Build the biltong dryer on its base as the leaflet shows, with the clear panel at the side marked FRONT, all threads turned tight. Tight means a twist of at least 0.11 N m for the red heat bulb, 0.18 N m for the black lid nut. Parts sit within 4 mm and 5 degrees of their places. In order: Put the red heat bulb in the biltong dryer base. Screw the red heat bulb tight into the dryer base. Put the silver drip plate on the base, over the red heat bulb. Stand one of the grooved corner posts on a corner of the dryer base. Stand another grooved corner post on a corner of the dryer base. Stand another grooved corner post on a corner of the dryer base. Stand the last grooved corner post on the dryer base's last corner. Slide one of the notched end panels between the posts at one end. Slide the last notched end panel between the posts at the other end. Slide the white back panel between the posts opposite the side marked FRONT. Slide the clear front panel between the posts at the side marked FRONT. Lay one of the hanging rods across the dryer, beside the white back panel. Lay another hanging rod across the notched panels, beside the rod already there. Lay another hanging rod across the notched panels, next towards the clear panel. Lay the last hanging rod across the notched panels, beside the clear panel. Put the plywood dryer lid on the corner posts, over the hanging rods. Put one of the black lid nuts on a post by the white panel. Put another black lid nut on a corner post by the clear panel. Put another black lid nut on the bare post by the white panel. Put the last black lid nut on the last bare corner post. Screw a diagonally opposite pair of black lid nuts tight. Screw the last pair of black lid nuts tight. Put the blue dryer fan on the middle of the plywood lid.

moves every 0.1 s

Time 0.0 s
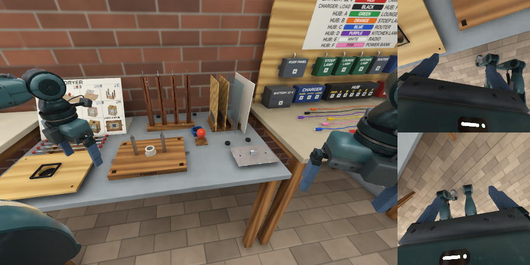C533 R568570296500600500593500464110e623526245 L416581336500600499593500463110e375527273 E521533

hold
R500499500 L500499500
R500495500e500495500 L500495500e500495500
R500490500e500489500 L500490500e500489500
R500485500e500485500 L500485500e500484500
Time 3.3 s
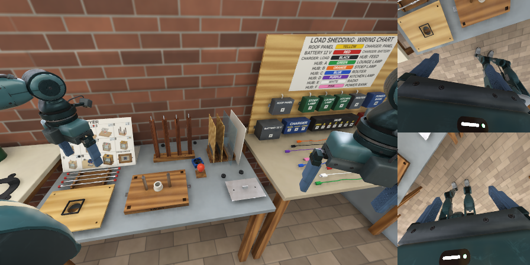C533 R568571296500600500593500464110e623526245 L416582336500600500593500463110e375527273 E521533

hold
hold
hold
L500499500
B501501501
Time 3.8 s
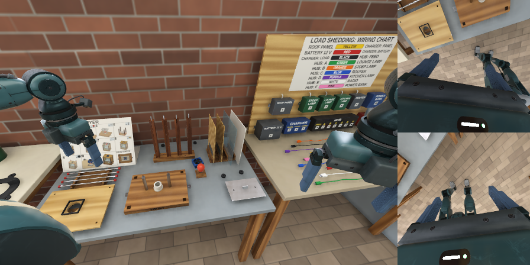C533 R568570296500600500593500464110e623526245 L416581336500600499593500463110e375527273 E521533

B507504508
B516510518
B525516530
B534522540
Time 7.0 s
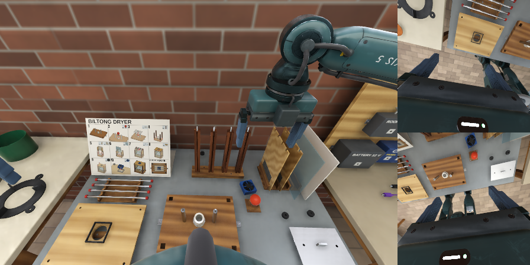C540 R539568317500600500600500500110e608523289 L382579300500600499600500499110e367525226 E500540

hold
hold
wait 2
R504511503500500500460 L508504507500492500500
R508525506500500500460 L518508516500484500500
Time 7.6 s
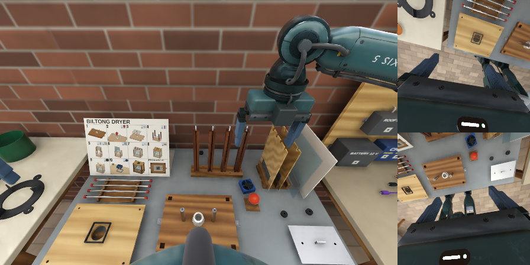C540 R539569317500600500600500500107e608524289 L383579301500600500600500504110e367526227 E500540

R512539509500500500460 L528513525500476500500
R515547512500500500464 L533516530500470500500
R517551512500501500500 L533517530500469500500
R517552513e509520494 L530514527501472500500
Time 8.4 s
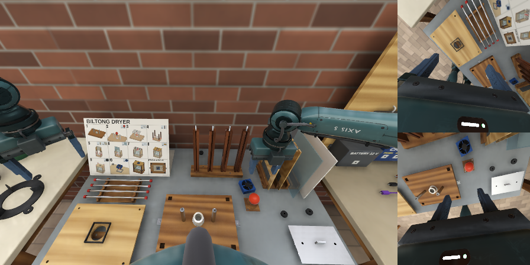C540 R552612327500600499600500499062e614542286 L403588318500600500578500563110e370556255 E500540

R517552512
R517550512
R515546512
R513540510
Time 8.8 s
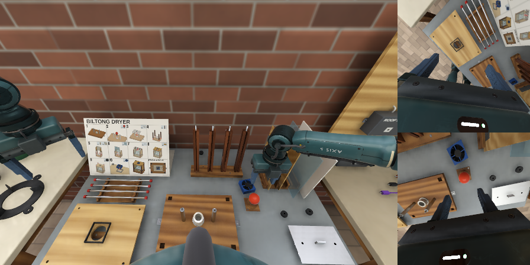C540 R560634332500600499600500499062e613551286 L404588318500600500578500563110e370556255 E500540

R510529507501501500500
R506519504
R503509503
R501503501
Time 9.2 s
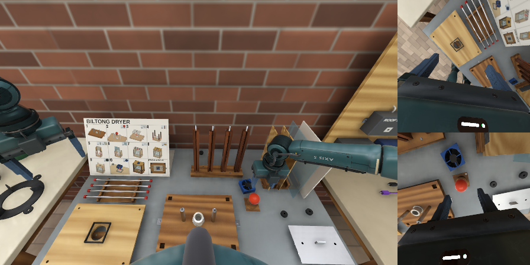C540 R563643334500600500600500498062e611555286 L404588318500600500578500563110e370556255 E500540

hold
hold
hold
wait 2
R498511499
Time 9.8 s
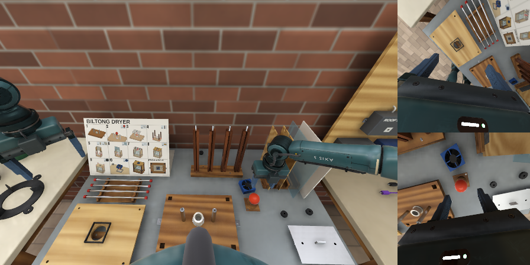C540 R563643334500600500600500498062e611555286 L404588318500600500578500563110e370556255 E500540

R496523498
R494535497499499499500
R494541498
R495540498
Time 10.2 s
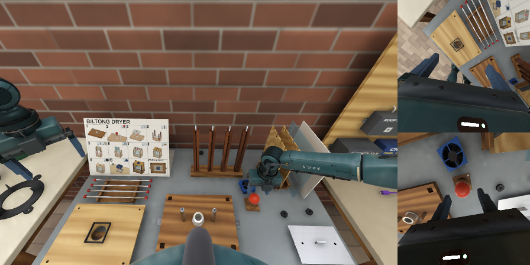C540 R561657333501600499600499499062e606563289 L404588318500600500578500563110e370556255 E500540

R497533499
R499524499500500500500
R500517499
R500509500
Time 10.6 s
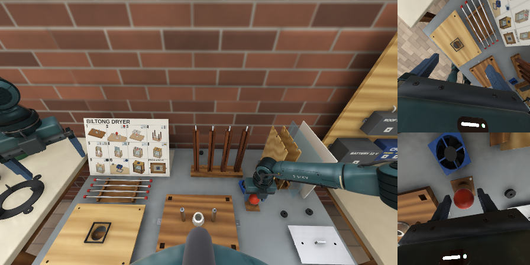C540 R560669332500600499600500499062e602569290 L404588318500600500578500563110e370556255 E500540

hold
hold
R500500500500500500477
hold
hold
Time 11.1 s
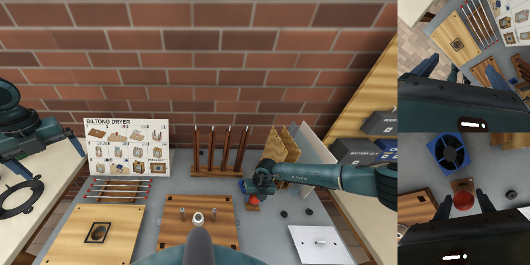C540 R560670332500600499600500499052e602569290 L404588318500600500578500563110e370556255 E500540

hold
hold
hold
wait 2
R500486500
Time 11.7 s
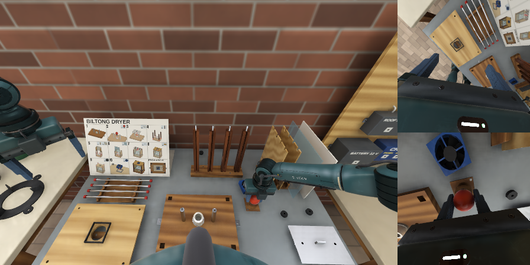C540 R560670332500600499600500499044e602569290 L404588318500600500578500563110e370556255 E500540

R500470500
R500455500e515474499
R498446499
R493444498499496500500
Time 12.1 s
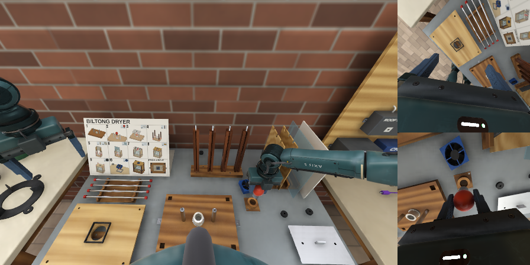C540 R560652332501600500600499499044e608559289 L404588318500600500578500563110e370556255 E500540

R484449495499490500500
R469463490500482500500
R456477486500474500500
R447489483499469499500
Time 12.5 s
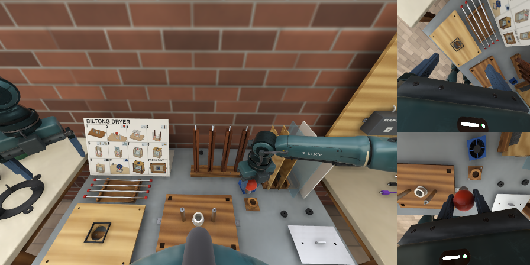C540 R544634328501600500595499530044e607553291 L404588318500600500578500563110e370556255 E500540

R442495482499467500500
R442498482500467500500e462500524
R442499481500466500500
R443499481500466501500
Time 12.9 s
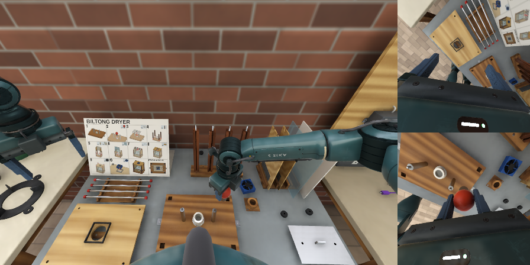C540 R519633319501600500568499573044e590553302 L404588318500600500578500563110e370556255 E500540

R445501482499468501500
R454510485499474500500
R465522489500480500500
R481535494500489501500
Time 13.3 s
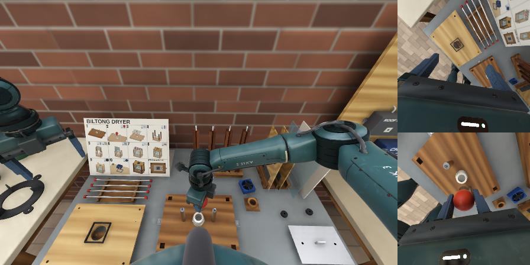C540 R502638314501600499539500592044e572557307 L404589318500600500578500563110e370556255 E500540

R492542498500495501500
R499535500
R500524500
R500512500
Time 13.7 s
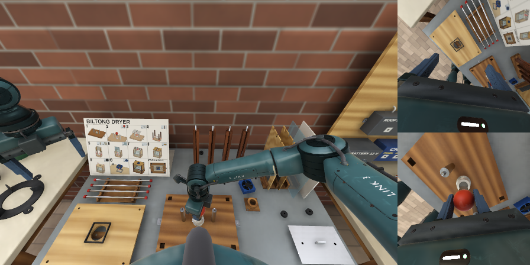C540 R500653313500600499535501594044e568566306 L404589318500600500578500563110e370556255 E500540

hold
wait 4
R500501500
R500503501
R499505501
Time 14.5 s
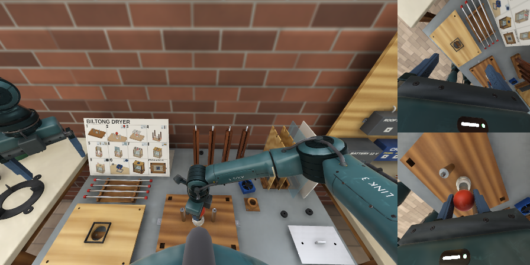C540 R500654313500600499535501594044e567566305 L404589318500600500578500563110e370556255 E500540

R498505500
R499505500
R499505501
R499505501
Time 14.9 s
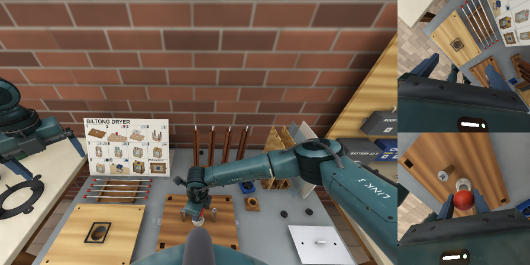C540 R499656314500600499535501594044e566568305 L404589318500600500578500563110e370556255 E500540

R500505500
R500505499
R500505499
R500505500
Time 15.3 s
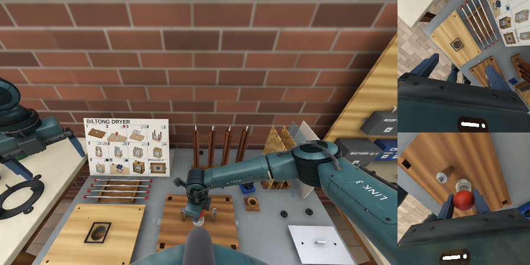C540 R499659313500600499535501594044e565569305 L404589318500600500578500563110e370556255 E500540

R500505501
R500505500
R500504500
R500500500
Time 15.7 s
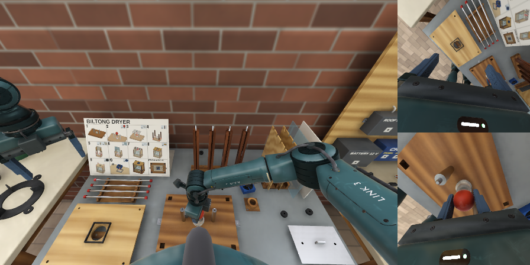C540 R499660313500600499535501594044e565570304 L404588318500600500578500563110e370556255 E500540

hold
hold
hold
hold
hold
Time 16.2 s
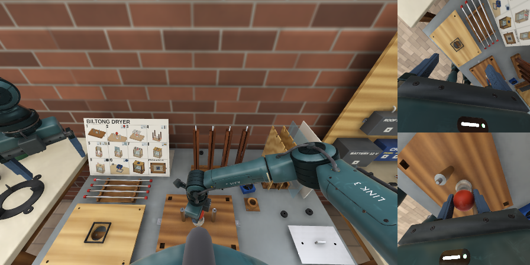C540 R499660313500600499535501594044e565570304 L404589318500600500578500563110e370556255 E500540

R501500500501524500500
R501500500501549500500
R501500500501558499500
R500500499500558499500
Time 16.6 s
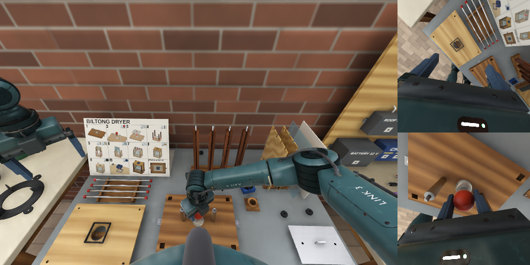C540 R499660314500600499587500550044e566573303 L404588318500600500578500563110e370556255 E500540

R500500499501558500500
R500501499501557500500
R499501498500558500500
R499501498500558500500
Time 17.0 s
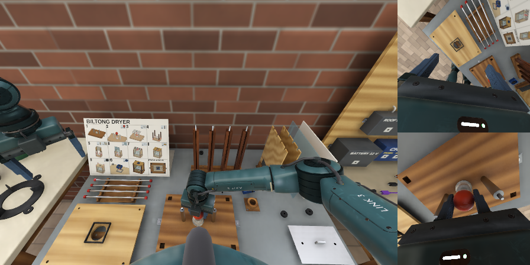C540 R499660314500600499594500465044e568578300 L404588318500600500578500563110e370556255 E500540

R499501498500559500500e502517490
R498501498500558500500
R498501499500558500500
R498501499500558500500
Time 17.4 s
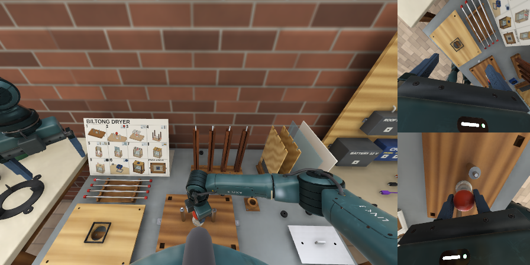C540 R500660314501600499533499406044e569584296 L403588318500600500578500563110e370556255 E500540

R497501499501558500500
R497501500501558500500
R497501500501559500500
R497501500502558500500e497518485
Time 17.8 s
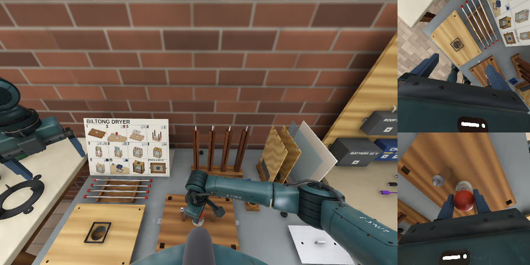C540 R500660313501600498448499415044e569590291 L404588318500600500578500563110e370556255 E500540

R497501501502558500500
R498501501502558500500
R498501501502558500500
R498501501501558500500
